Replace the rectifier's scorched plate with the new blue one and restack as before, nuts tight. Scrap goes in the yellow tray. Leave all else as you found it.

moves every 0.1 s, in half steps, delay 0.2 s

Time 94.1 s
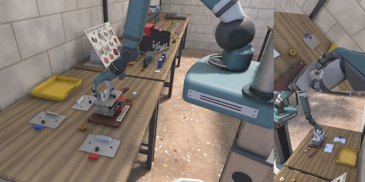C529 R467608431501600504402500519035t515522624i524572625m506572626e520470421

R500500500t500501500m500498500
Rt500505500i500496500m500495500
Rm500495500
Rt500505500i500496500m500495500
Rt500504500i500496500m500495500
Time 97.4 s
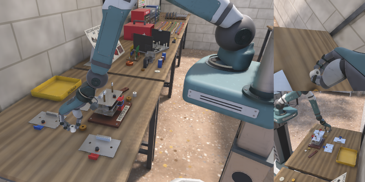C529 R439624397500600504400500490013t516533624i524562625m506559625e504489403

R500522498500500500500t500510498i499495499m500494498
R502508500
hold
Rt500511497
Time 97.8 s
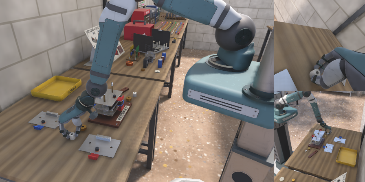C529 R439631396500600504401500490014t516532624i524562625m506559626e501497402

Rt500510497m500495498
Rt500505499i500498500m500497499
Rt500499500i500501500m500501500
Rt500498500i500502500m500502500
Rt500496500i500504500m500504500
Rt500492500i500509500m500512500
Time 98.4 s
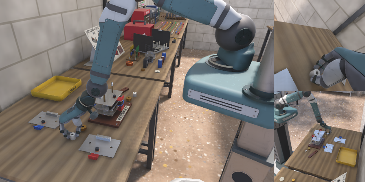C529 R439631396500600504401500490015t516531625i524563626m506560626e501497402

Ri500506500m500510500
R500500500t500496500i500503500m500506500
Rm500501499
hold
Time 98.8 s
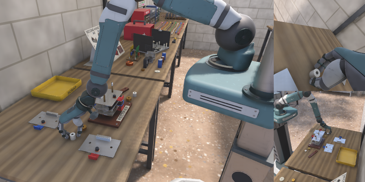C529 R439631396500600504401500490031t516524625i524570625m506570626e501497402

hold
R500490500
R500476500
R504456508
R509436520500504500500
R520428541500508498500
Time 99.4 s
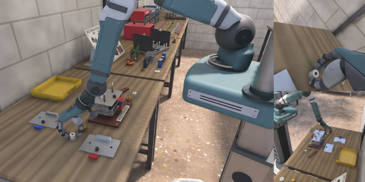C529 R439629396500600504401500490033t516523625i524570626m506571625e502495402

R531430564500514498500
R538434578500516498500
R540434584500518498500
R540434586500518496500
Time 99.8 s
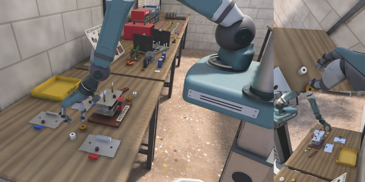C529 R443616403501600504400501495033t516523625i524570626m506571625e508483407

R542434586500520496500
R542438588500520496500
R544446592500522496500
R542462592500522494500
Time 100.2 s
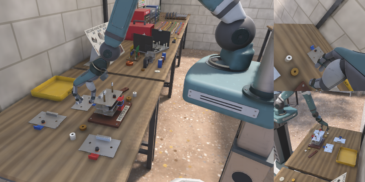C529 R451602420502600503400502509033t516523625i524570626m506571625e519471414

R538482586498520494500
R531508568500516494500
R520532545500510496500
R511554525
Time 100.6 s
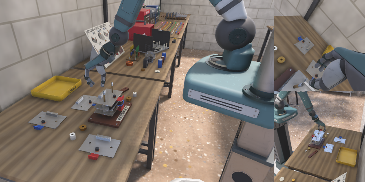C529 R460594437506600502403505524033t516523625i524570626m506571625e528464421

R504566510
R502562504
R502548502
R500526500
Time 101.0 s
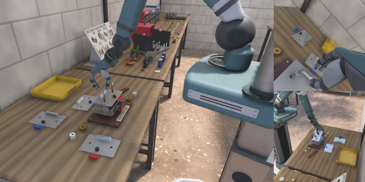C529 R462603443508600501404507528033t516523625i524570626m506571625e523469426

R500510500
hold
hold
Rt499503500i500498500m500499500
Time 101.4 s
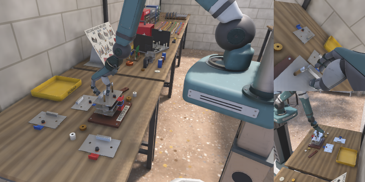C529 R462610443508600501404507528033t516523625i524570626m506571625e519474427

Rt499507500i500495500m500495500
Ri500494500
Rt500506500i500494500m500495500
Rt500505500i500494500m500495500
Rt500506500i500494500m500495500
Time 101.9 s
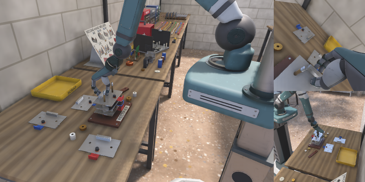C529 R462610444508600501404507528023t515528625i524566626m506567625e519474427

Rt500506499i500499499m500495500
Rt500506499i500500499m500495500
Rt500505499m500495500
Rt501505498i499496499m500498498
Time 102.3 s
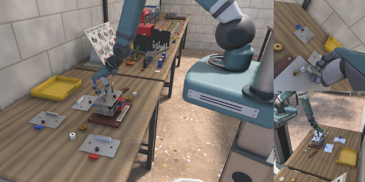C529 R462610444508600501404507528012t515535625i524562626m506561625e519474427

Rt501512495i499492498m500494496
Rt502520492i498489497m499490495
Rt502520492
R500490500
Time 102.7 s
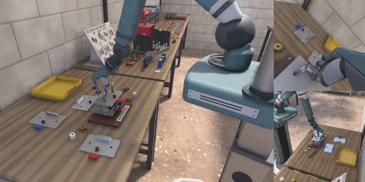C529 R462610444508600501404507528008t515537624i524560625m506560625e519474427

R500476500
R500458500
R500446500
R502436502
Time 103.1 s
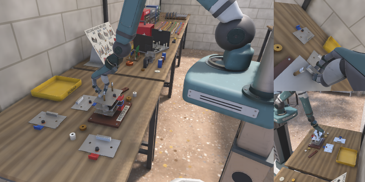C529 R462607443508600501404507528007t515537624i523559625m506559625e520473427

R500434502
R497432514500504500500
R493432530500506500500
R487444555500510500500
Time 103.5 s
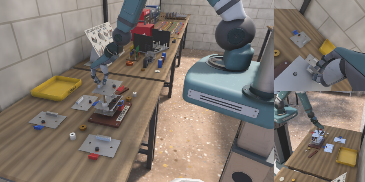C529 R462595444507600502404507528007t515537624i523559625m505559625e528465424

R480466581500516498500
R475486599500518498500
R475496609500518500500
R477504611500518500500
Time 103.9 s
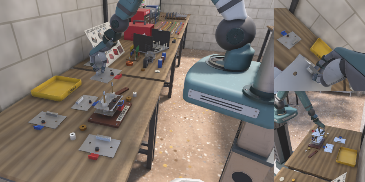C529 R459585456508600500407507536007t515537624i523559625m505559625e534461426

R479514611500518500500
R477532605500514500500
R479550597502512500500
R482568585502510500500
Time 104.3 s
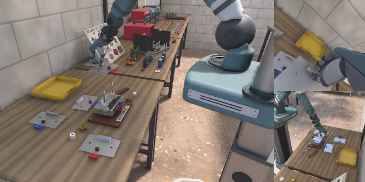C529 R454587478508600499412508548007t515537624i523559625m505559625e530467435

R486580575502510502500
R487590565500508502500
R487594559500508500500
R487596553500506500500
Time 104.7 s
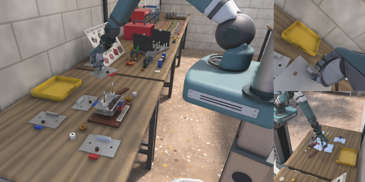C529 R450601495508600499416507554007t515537624i523559625m505559625e522481446

R490594550502506502500
R494586536
R497572520
R500554508
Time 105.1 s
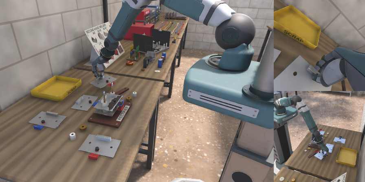C529 R447621506508600498419508558007t515537624i523559625m505559625e517499455

R500536502500500500500
R500520500
R500508500
hold
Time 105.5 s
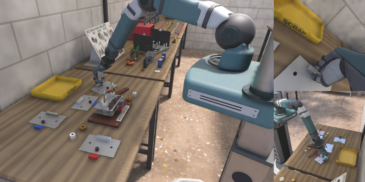C529 R447631508508600498419507558007t515537624i523559625m505559625e514510458

hold
Rt501518493
Rt500509497i500495498m500496498
Rt500499500i500501500m500501500
Rt500498500i500503500m500502500
Rt500496500i499504500m500504500
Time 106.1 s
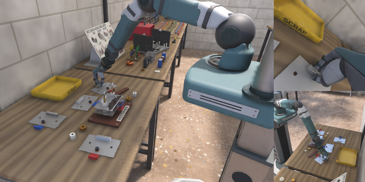C529 R447632508508600499419507558007t515537624i523559625m505559625e514511458

Rt500487500i500512500m500512500
Rt500487500i500510500m500510500
Rm501507500
hold
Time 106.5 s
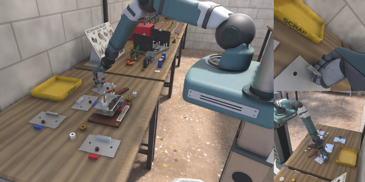C529 R447632508508600499419507558019t515531624i523565625m506565625e514511458

Ri501500500
hold
R500492500
R500476500
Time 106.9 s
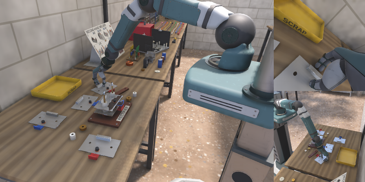C529 R447632508508600499419507558035t514522624i524572625m506572625e514511458

R504456492
R509438478
R520430457500496502500
R531432435500494502500
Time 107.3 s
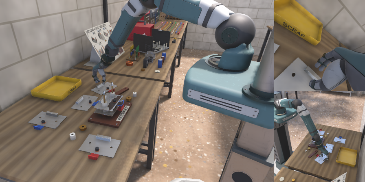C529 R448626507508600499419507558035t514522624i524572625m507572625e515507457

R538438418500494502500
R540440412500494502500
R540440412500492502500
R540440412500492500500
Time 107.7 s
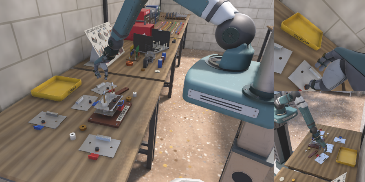C529 R454612493506600500417505555035t514522624i524572625m507572625e519489451

R540440410498492500500
R541442408498490500500
R543452406500490502500
R543466404500490504500
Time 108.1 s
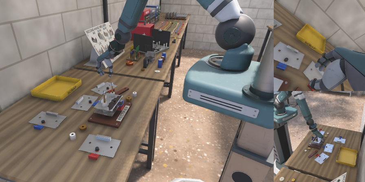C529 R463600475504600500414504550035t514522624i524572625m507572625e526473440

R538486412498492504500
R532506427498492504500
R520534451
R509558474
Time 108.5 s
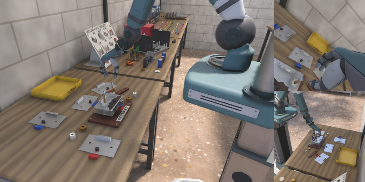C529 R471594457501600500410501544035t514522624i524572625m507572625e533463430

R500576490
R498578498
R500566498
R502546498
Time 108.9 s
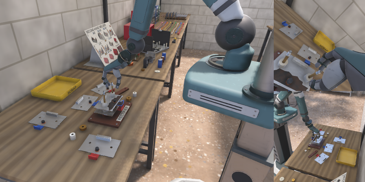C529 R473606452500600500410501543035t514522624i524572625m507572625e527468431

R500526500
hold
R500502500
hold
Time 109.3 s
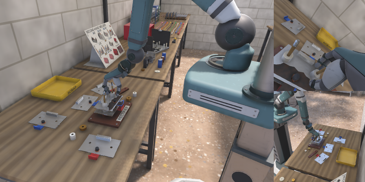C529 R473615452500600500410501543035t514522624i524572625m507572625e520476434

Rt501501500m500499500
Rt501505500i500496500m500495500
hold
Ri500496500m500495500
Rt500503500i500496500m500495500
Rt500503500i500496500m500495500
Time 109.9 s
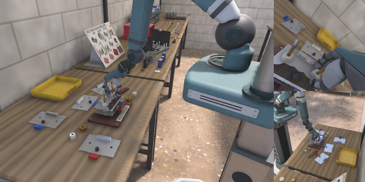C529 R473615452500600500410501543028t515525624i524569625m507568625e519476434

Rt500503500i500496500m500495500
Rt500503500i500496500m500495500
Rt500503500i500496500m500495500
Rt499504500i500496500m500501500
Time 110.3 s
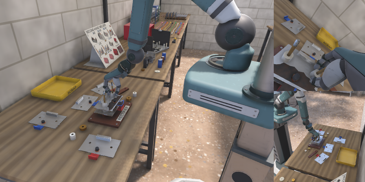C529 R473615452500600500410501543020t516528624i524564625m507563625e519476434

Rt499499500i500496500
Rt500503499i499499499m500496498
Rt501509498i499497499m499492498
Rm500493498
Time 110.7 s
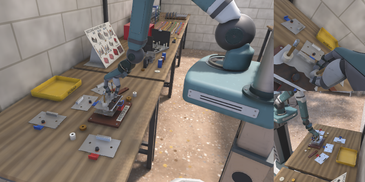C529 R473615452500600500410500543017t515530624i525561626m507562626e520476434

Rt501509498i499496499
R500490500t500510497m500494497
R500476500
R502454500
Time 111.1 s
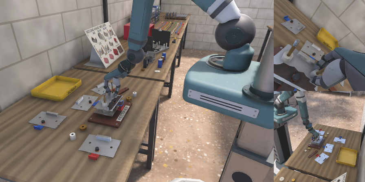C529 R473615452500600500410500543015t516531624i524560625m507561626e520476434

R500436500
R500424500
R500422500
R508432506
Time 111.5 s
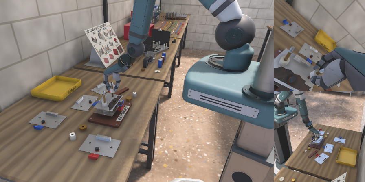C529 R473606452500600500410500543014t516531624i524560625m507561625e525470432

R517448517500504500500
R534472536500512500500
R551496557500518500500
R563526567500522500500
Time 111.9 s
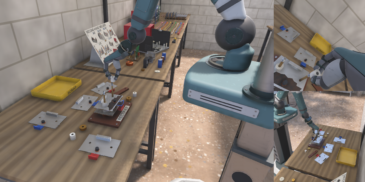C529 R475593453500600500410500544014t516531624i524560625m507561625e536460428

R569548571500524500500
R569562571500526500500t499510497i499495498m499492497
R569570571500526500500t499512496
R569572571500524500500t500514496i499494498m499491497
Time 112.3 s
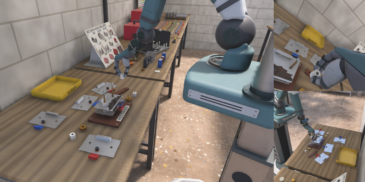C529 R486596465500600500418500557014t515531624i524560625m507561625e538461435

R569572571502524500500
R567574567502522500500
R563574563500522500500m500491496
R548572550500516498500
